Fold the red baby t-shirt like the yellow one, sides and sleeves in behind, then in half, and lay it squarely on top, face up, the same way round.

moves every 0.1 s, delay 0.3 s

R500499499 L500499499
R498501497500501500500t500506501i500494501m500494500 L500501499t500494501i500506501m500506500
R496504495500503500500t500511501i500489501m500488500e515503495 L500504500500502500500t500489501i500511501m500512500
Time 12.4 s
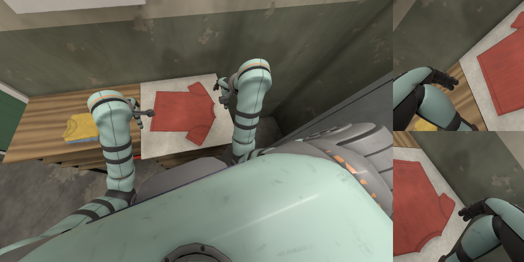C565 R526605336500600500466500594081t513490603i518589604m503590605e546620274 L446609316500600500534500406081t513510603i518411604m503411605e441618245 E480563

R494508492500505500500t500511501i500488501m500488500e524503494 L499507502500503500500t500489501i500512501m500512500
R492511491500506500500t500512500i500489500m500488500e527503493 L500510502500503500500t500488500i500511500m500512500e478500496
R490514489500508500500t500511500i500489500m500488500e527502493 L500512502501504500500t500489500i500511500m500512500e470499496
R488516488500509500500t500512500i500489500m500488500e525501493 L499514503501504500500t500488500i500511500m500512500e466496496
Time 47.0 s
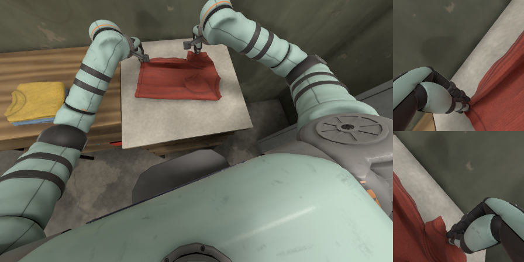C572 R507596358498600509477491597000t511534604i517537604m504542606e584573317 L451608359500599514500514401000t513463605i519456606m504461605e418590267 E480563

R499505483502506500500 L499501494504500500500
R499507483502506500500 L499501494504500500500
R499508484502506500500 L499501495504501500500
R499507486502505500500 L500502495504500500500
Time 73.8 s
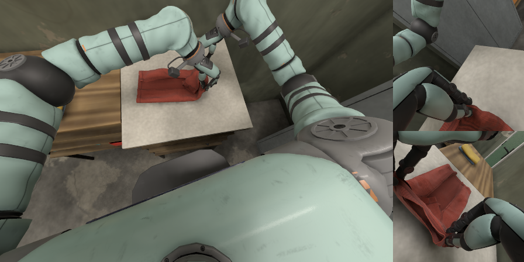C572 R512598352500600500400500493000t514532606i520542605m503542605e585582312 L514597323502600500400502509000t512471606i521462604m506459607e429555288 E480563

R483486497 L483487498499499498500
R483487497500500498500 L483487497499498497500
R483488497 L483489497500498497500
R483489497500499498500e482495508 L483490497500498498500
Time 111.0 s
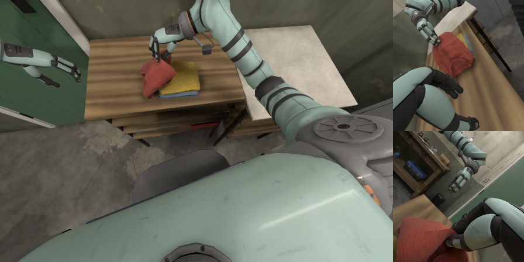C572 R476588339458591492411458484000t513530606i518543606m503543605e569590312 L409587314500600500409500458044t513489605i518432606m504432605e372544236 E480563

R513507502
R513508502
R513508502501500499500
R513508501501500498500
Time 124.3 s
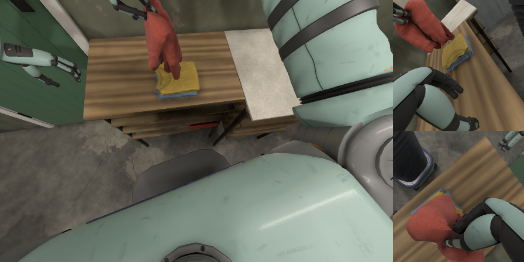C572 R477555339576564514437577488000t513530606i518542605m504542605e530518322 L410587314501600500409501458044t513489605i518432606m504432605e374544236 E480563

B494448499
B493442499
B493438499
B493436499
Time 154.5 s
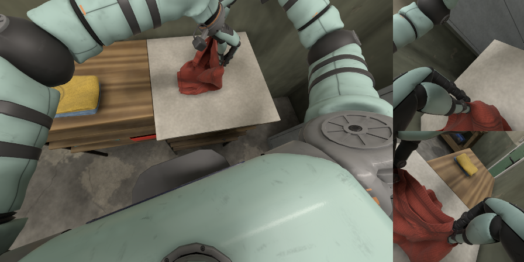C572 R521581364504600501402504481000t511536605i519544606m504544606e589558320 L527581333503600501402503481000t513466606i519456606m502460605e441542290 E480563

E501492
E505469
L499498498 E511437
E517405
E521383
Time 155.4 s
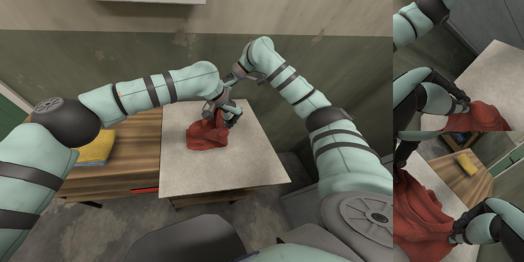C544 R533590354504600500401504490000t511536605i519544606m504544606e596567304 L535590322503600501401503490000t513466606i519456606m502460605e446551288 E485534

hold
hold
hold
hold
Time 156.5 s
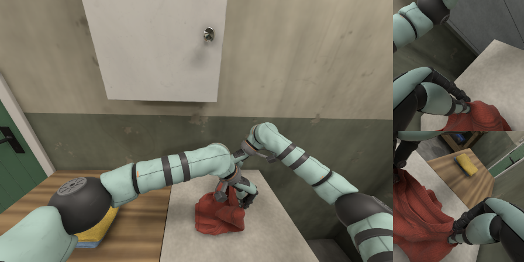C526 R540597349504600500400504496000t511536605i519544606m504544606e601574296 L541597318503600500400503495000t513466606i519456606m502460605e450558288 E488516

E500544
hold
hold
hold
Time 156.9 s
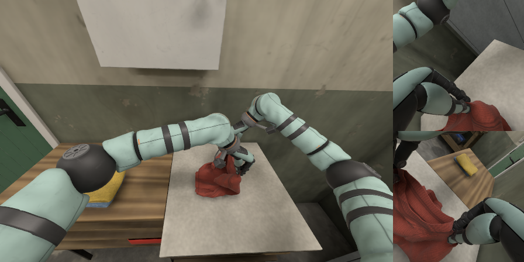C540 R540592351504600500400504496000t511536605i519544606m504544606e601568298 L541592319503600500400503495000t513466606i519456606m502460605e450552290 E488530

hold
hold
hold
R498494498 L499495498
R497490496 L498490497
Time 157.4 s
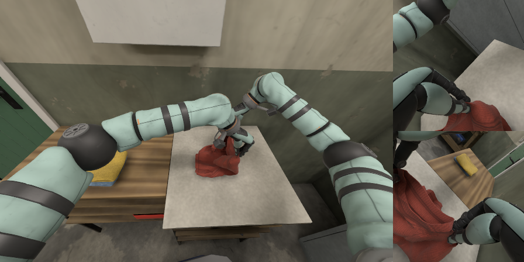C543 R540591351504600500400504496000t511536605i519544606m504544606e601567298 L541590320503600500400503495000t513466606i519456606m502460605e450551290 E488533

R497488495 L497487495
R496486495 L496486495
R495484495500500501500 L495485495
R495483495 L495483494
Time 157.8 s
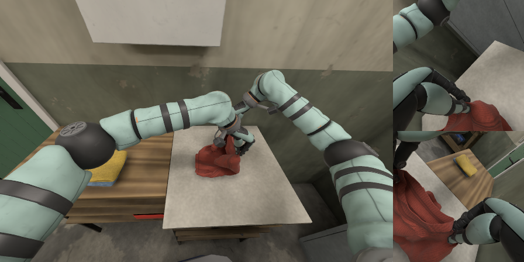C543 R539588351504600500400504496000t511536605i519544606m504544606e601566298 L540588319503600501400503495000t513466606i519456606m502460605e449549290 E488533

R494482494 L494482493499500500500
R492481492 L493481492
R491480491 L492480492
R491479491 L492479491
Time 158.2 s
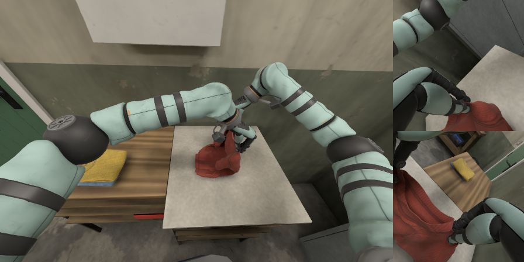C543 R537581349503600500400503496000t511536605i519544606m504544606e601562299 L538581317503600500400503495000t513466606i519456606m502460605e446545290 E488533

R490478490 L490478489e489484498
R489478488 L488478488e488485498
R487478488 L487478488e488488498
R486478488 L486478488
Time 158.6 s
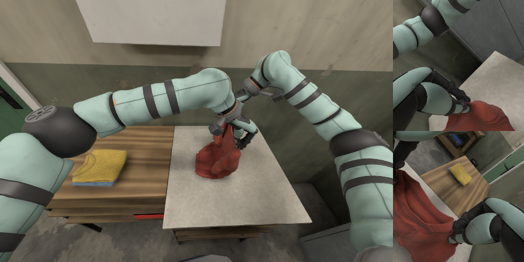C543 R533572345503600500400503496000t511536605i519544606m504544606e600557300 L535572314503600500400503495000t513465606i519456606m502460605e442539290 E488533

R485477489 L485478489
R485476490 L485477490
R485477490 L485477491
R485477490 L485477490
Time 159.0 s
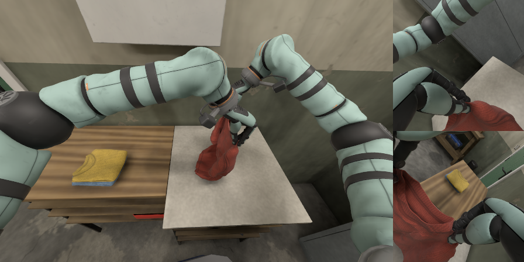C543 R528563341503600500400503496000t511536605i519544606m504544606e598551302 L529563309503600500400503495000t513465606i519456606m502460605e436533289 E488533

R484477491 L484477491
R483477492 L483478492
R483478493 L483479493
R484479494 L484479494
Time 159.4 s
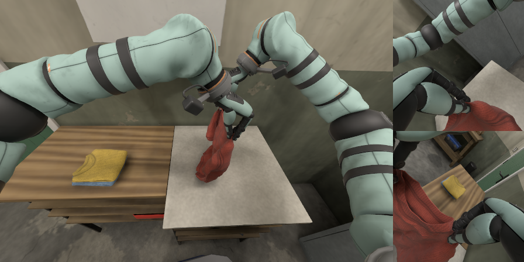C543 R521553337504600500400504496000t511536605i519544606m504544606e593545305 L523553305503600500400503495000t513465606i519456606m502460605e430528287 E488533

R484480495 L484480495
R485481495 L485481495
R485483495 L485482496
R486484496 L486484496
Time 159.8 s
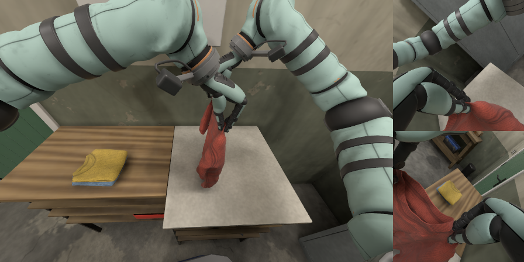C543 R514544335503600500400503495000t511536605i519544606m504544606e587539307 L516544303504600500400503495000t513465606i519456606m502460605e425523284 E488533

R487485496 L487485496
R488486496 L488486496
R489487497 L489488498
R490489498 L491489498
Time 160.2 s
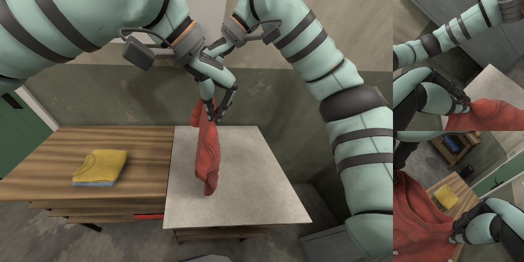C543 R508538334503600500400503496000t511536605i519544606m504544606e582534308 L510538302503600500400503495000t513465606i519456606m502460605e421520281 E488533

R492490498 L492491498
R493492499 L493492499
L496495499
R499498499
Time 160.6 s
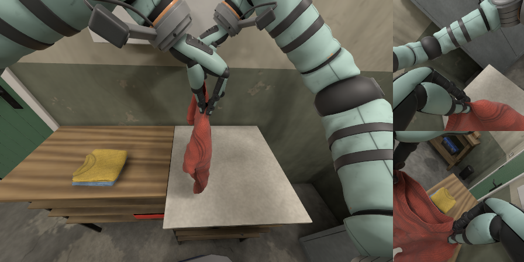C543 R504533333503600500400503496000t511536605i519544606m504544606e577530309 L505533302503600500400503495000t513465606i519456606m502460605e418518280 E488533

hold
hold
hold
hold
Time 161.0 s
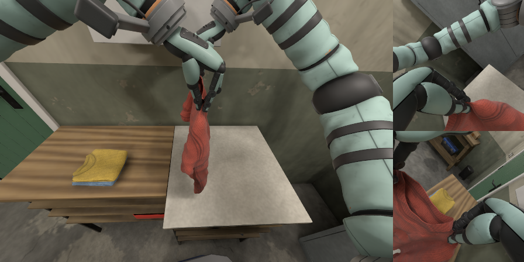C543 R503532333503600500400503496000t511536605i519544606m504544606e576530309 L505532302503600500400503495000t513465606i519456606m502460605e418518279 E488533

hold
hold
hold
hold
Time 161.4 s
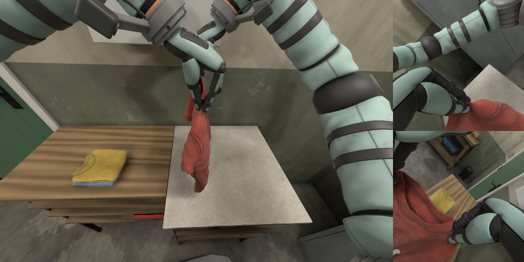C543 R503532333503600500400503496000t511536605i519544606m504544606e576530309 L505532302503600500400503495000t513465606i519456606m502460605e418518279 E488533

hold
hold
hold
hold
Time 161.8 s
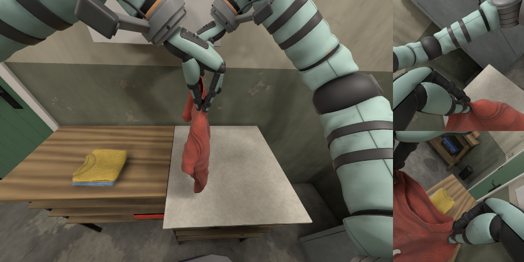C543 R503532333503600500400503496000t511536605i519544606m504544606e576530309 L505532302503600500400503495000t513465606i519456606m502460605e418518279 E488533

hold
hold
hold
hold
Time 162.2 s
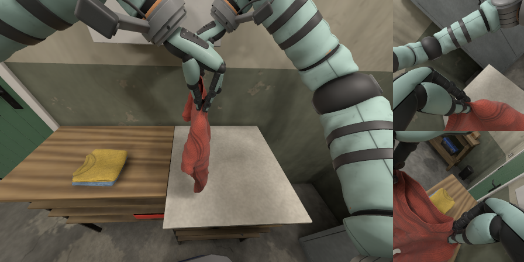C543 R503532333503600500400503496000t511536605i519544606m504544606e576530309 L505532302503600500400503495000t513465606i519456606m502460605e418518279 E488533

R499498498 L499498498
R498498498 L497498498 B500498500
R496498498 L496499498 B500497500
R496499498 L496499498 B500495500
R494499498 L494498498 B499493500
R493498498 L493498498 B499492500
R492498497 L492499497 B499491499
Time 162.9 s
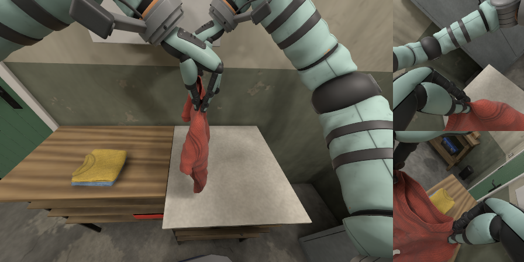C543 R502532333503600500400503496000t511536605i519544606m504544606e576530309 L503532302503600500400503495000t513465606i519456606m502460605e417518279 E488533

R489498497 L490499497 B500490499
R488499497 L488499497 B500488500
R488499497 L487499498 B499487500
R488499497 L487499497 B499486500
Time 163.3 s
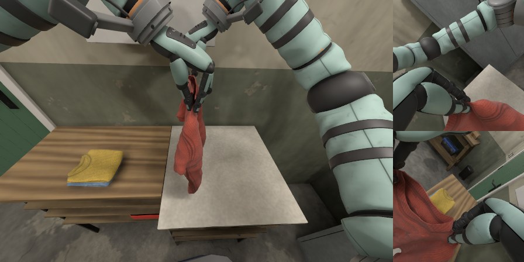C543 R498532333503600500400503496000t511536605i519544606m504544606e572529310 L499532301503600500400503495000t513465606i519456606m502460605e413519278 E488533

R487498496e485503503 L487498496 B499486500
R485498496 L486498496 B499485499
R484499496 L485499496 B499484499
R485498497 L485499497 B499484500
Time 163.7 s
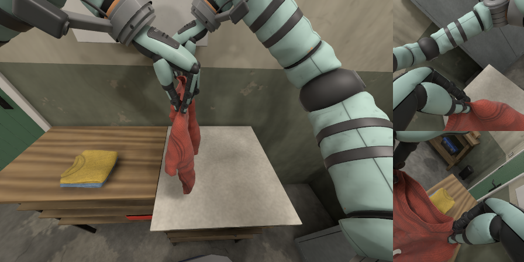C543 R492532332503600500400503496000t511536605i519544606m504544606e567529311 L493532300503600500400503495000t513465606i519456606m502460605e408520275 E488533

R486499497 L485498497 B499484500
R485499496 L485498496 B499484499
R485498496 L485499497 B499484499
R485498496 L485499497 B499485500
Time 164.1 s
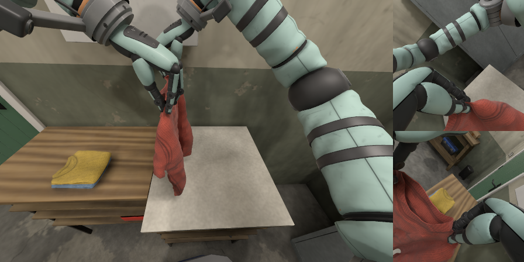C543 R485532331504600500400504495000t511536605i519544606m504544606e561528311 L486532299504600500400504495000t513465606i519456606m502460605e403521273 E488533

R486499497 L486498497 B499485500
R487499497 L486499497 B499486500
R488498497 L488499497e492500493 B499487500
R489498497 L489498497 B499488499
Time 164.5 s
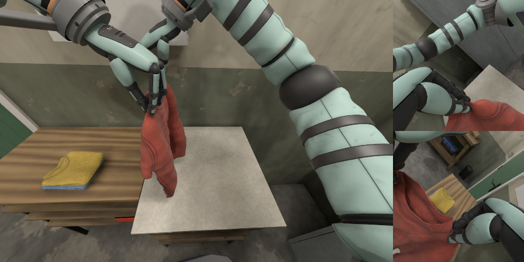C543 R478532330504600500400504495000t511536605i519544606m504544606e556528311 L480532299504600500400504495000t513465606i519456606m502460605e398522270 E488533

R490498497 L490498497 B499489499
R491499497 L491499497 B499490500
R492499497 L492499497 B499491500
R494499498 L493499498 B500493500
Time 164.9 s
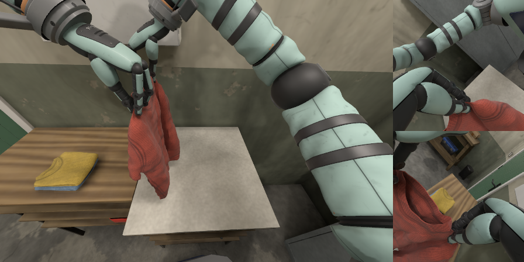C543 R473532329503600500400503495000t511536605i519544606m504544606e551527310 L474532298504600500400504495000t513465606i519456606m502460605e394522266 E488533

R495498498 L495499498 B500495500
L497498499 B500496500
R498499498 L498498498
hold
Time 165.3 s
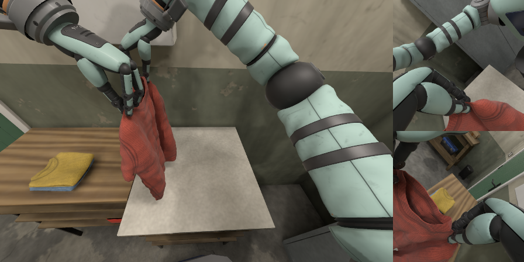C543 R470532329503600500400503496000t511536605i519544606m504544606e548526310 L471532297503600500400503495000t513465606i519456606m502460605e392523265 E488533

hold
hold
R501498499
hold
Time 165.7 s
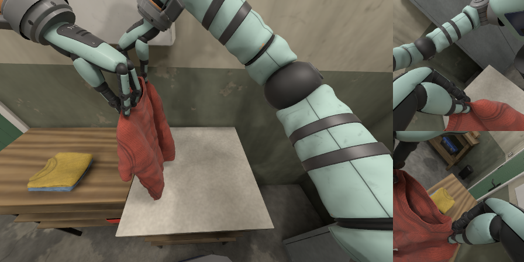C543 R469532329503600500400503496000t511536605i519544606m504544606e548526310 L471532297503600500400503495000t513465606i519456606m502460605e392523264 E488533

hold
hold
hold
hold
hold
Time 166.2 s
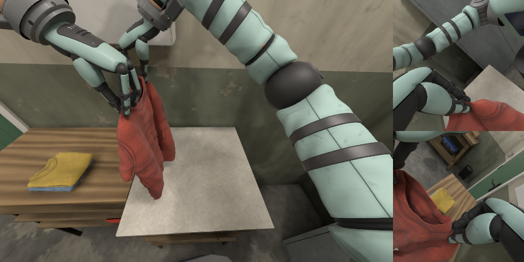C543 R469532329503600500400503496000t511536605i519544606m504544606e548526310 L471532297503600500400503495000t513465606i519456606m502460605e392523264 E488533

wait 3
R497499499 L497499500
R493499500 L493499500
R491499501 L491499500
R490499501 L490499501
R490500501 L491500502
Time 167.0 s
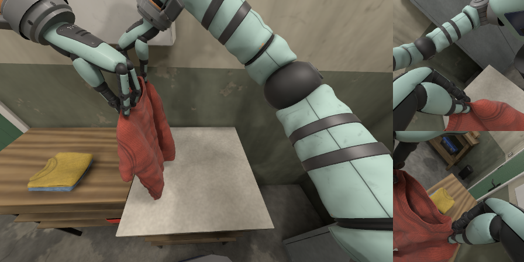C543 R468532329503600500400503496000t511536605i519544606m504544606e546526310 L470532297503600500400503495000t513465606i519456606m502460605e391523264 E488533

R491501501 L491500502
R493501502 L492501502
R495501502 L495502502
R498504502 L498504502
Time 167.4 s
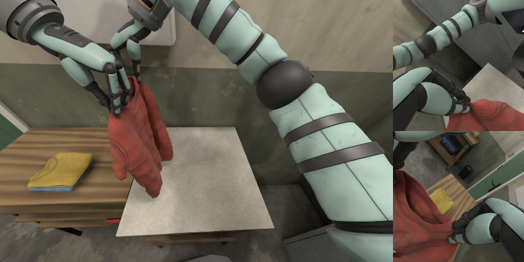C543 R464533330504600500400504495000t511536605i519544606m504544606e542526309 L465533299504600500400504495000t513465606i519456606m502460605e389525262 E488533

R500507503 L500507503
R501510503 L501511503501499500500
R503513502 L502513502
R507514501500499500500 L506513501
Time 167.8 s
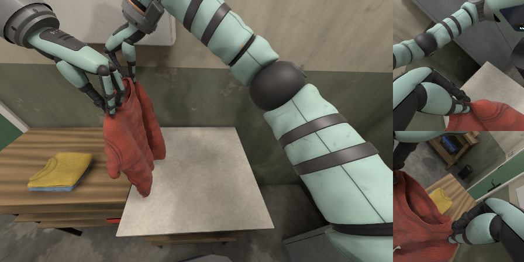C543 R461535332504600500400504496000t511536605i519544606m504544606e540527309 L463535300504600500400504495000t513465606i519456606m502460605e388526262 E488533

R511512501 L512512501
R518512502500499500500 L519513502500499501500
R524513502 L525513502
R526513502500499500500 L527513502500499500500
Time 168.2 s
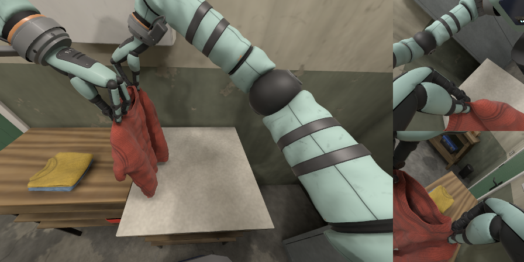C543 R463541333504600500400504495000t511536605i519544606m504544606e543532311 L464541301504600501400504495000t513465606i519456606m502460605e388530263 E488533

R525514503 L526514502
R524515502500499500500 L526515502
R524516502 L525515502500499500500
R525516503500499500500 L525516502
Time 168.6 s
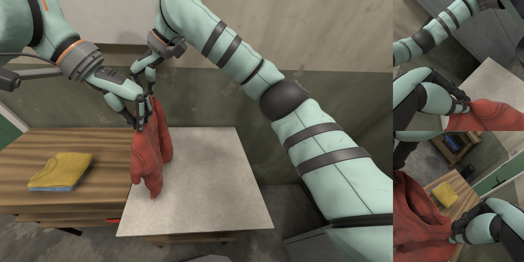C543 R472548334503600501400503493000t511536605i519544606m504544606e554538313 L474548303503600500400503493000t513465606i519456606m502460605e393532269 E488533

R525517502 L526517503501499499500
R525518502499499500500 L526518503501499499500
R525518503 L525519502500499500500
R524519502500499500500 L524519502
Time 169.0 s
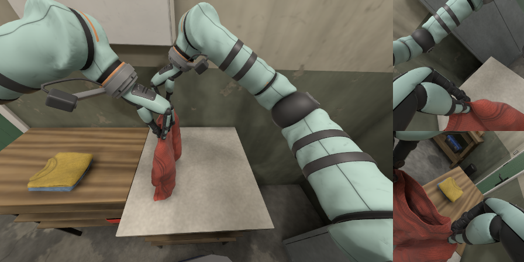C543 R483556336503600501400503492000t511536605i519544606m504544606e565545314 L485556304503600500400503492000t513465606i519456606m502460605e400536275 E488533

R523520502 L523520502
R522520502500499499500 L523520502
R521519502 L522520501501499499500
R520519502 L520519501
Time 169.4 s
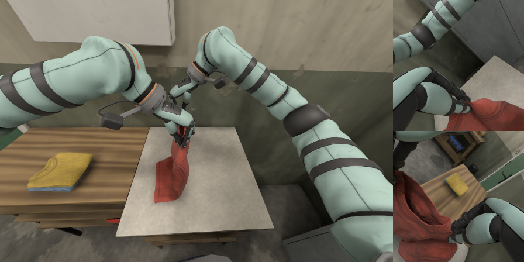C543 R493565337503600501400503491000t511536605i519544606m504544606e575553312 L496565306503600500400503491000t513465606i519456606m502460605e407540281 E488533

R518518501500499500500 L519518501500499500500
R517517501 L518517501
R516516501i497484493 L516516501
R514515501 L515515501501499500500
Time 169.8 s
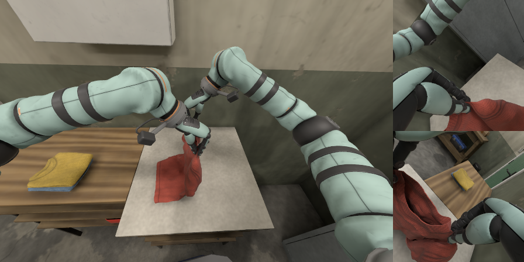C543 R503574339503600501401503490000t511536605i519544606m504544606e583559309 L506574307503600500401503490000t513465606i519456606m502460605e414545285 E488533

R513514501499499499500 L513514500
R512513500 L512512500
R510512500 L511512500500499499500
R509510500 L509511500
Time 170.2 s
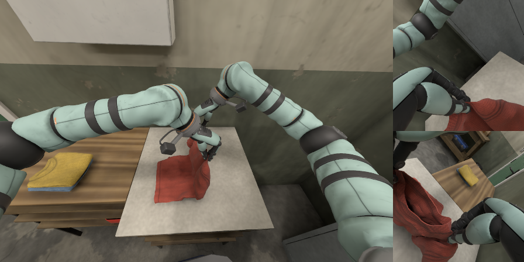C543 R510582340503600501401503489000t511536605i519543606m504544606e588563306 L513582308503600500401503489000t513465606i519456606m502460605e420549287 E488533

R508509500501499500500 L508509500
R507507499 L507507500
R505506499 L506506499
R502502499
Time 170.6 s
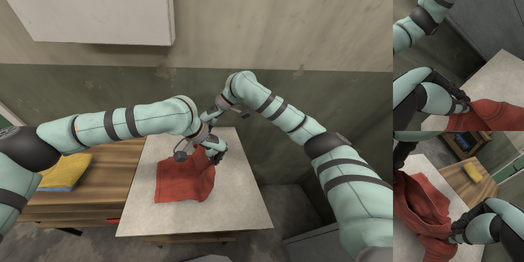C543 R515588340503600500401503488000t511536605i519543606m504544606e591567304 L518588309503600500401503488000t513465606i519456606m502460605e424553288 E488533

R500500499
L499499499
hold
hold
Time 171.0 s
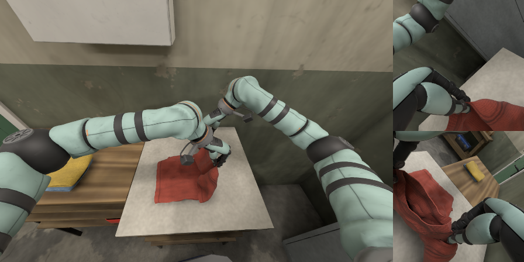C543 R517590340503600501401503488000t511536605i519543606m504544606e592568303 L520590309503600500401503488000t513465606i519456606m502460605e426554289 E488533

hold
hold
L499498498
hold
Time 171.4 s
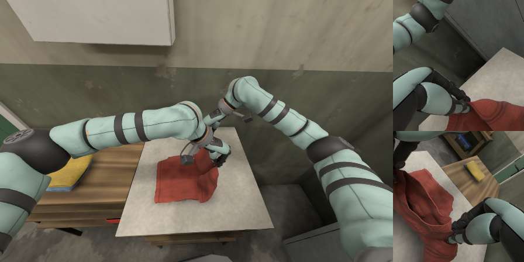C543 R517590340503600501401504488000t511536605i519543606m504544606e593568303 L520590309503600501401503488000t513465606i519456606m502460605e426554289 E488533

hold
hold
hold
hold
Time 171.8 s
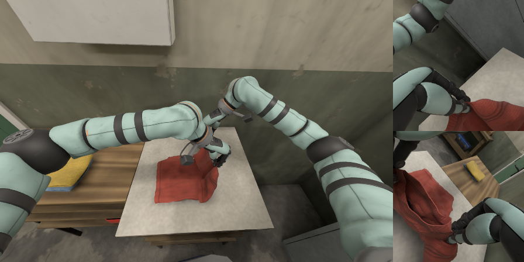C543 R517590340503600501401504488000t511536605i519543606m504544606e592568303 L520590309503600501401503488000t513465606i519456606m502460605e426554289 E488533

R501500497500498500500 L501500496
R503502494500497500500 L502503494500501500500
R505504492500496500500 L503505492500502500500
R507505491500494500500 L504505491500502500500
R508507491500493500500 L505506491500502500500
R508509491500492500500 L506508491500502500500
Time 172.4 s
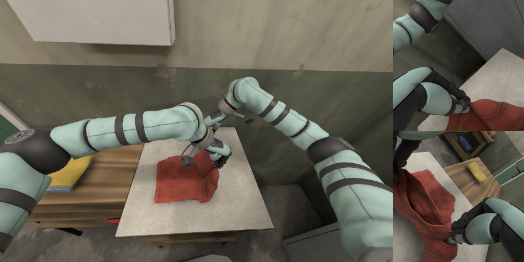C543 R518592339503600501401504485000t511536605i519543606m504544606e594569302 L521592308503600500401503489000t513465606i519456606m502460605e426555289 E488533

R510510491499493500500e504510494 L506510491500503500500
R511511492500495500500 L507512491500503500500
R512513492500497500500 L509513492500503500500
R513514493500497499500 L510513493500503500500
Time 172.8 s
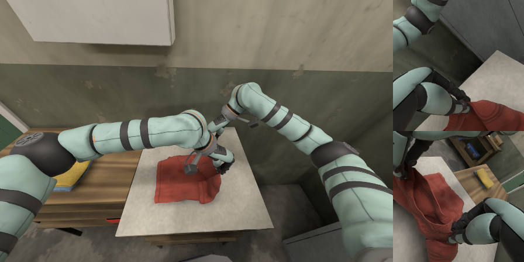C543 R522596336503600501404503474000t511536605i519543606m504544606e597572300 L524596304503600500400503493000t513465606i519456606m502460605e428558289 E488533

R514513494500497499500 L510513493500503500500
R514513495500497500500 L510513494501503500500
R514512495 L511513495501502500500
R514511495 L511511495500502499500
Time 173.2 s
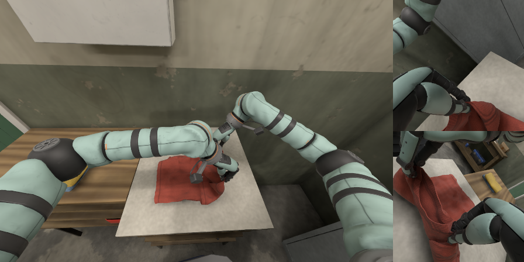C543 R527603333503600501405503469000t511536605i519543606m504544606e601575296 L528602301503600500400503497000t513465606i519456606m502460605e433562289 E488533

R513510496500502499500 L510510497500503499500
R512508497 L510509497500503500500
R511507498500502500500 L509507497
R510506498500502500500 L508506498501501500500
